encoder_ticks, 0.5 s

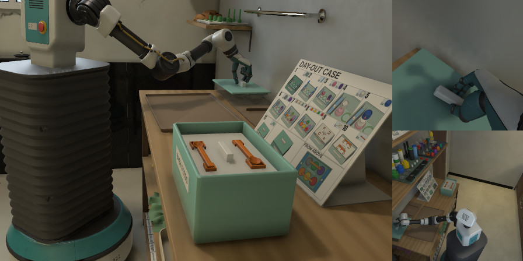R joints 40 35 74 9 -80 34, 567 -560 865, 0 -1 -100, 70 -71 1, 16, tips 15 30 124, 24 60 126, 6 61 125, -10 42 57, -21 41 52. Torso joints 274. Base. Camera -916 -1198 1186, 81 47 -34, 52 -85 4
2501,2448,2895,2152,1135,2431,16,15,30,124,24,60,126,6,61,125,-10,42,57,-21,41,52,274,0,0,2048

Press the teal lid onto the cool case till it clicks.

2331,2624,3294,2356,937,2580,1,16,43,120,23,53,124,6,57,123,-10,42,56,-21,42,51,275,0,0,2048
